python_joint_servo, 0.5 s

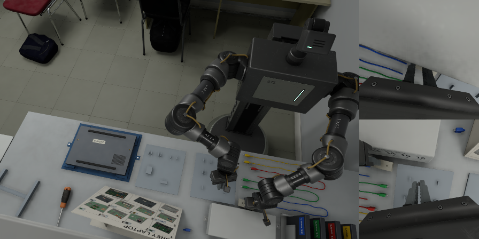R joints 101 26 -112 110 -64 -15 -33, 556 -169 103, 32 6 -94, 40 -91 8, 8. L joints 92 -10 -120 56 -65 18 -9, 593 5 24, 0 0 -100, 21 -98 0, 19. Torso joints 738. Base. Camera 787 -319 1239, -42 -10 -90, -23 97 0
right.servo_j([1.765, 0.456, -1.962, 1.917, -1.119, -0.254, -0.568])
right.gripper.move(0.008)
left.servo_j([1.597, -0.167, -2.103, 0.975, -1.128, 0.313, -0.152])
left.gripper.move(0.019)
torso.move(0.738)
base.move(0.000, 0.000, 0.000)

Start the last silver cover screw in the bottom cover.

right.gripper.move(0.000)
left.servo_j([1.589, -0.169, -2.108, 0.968, -1.122, 0.310, -0.156])
left.gripper.move(0.000)
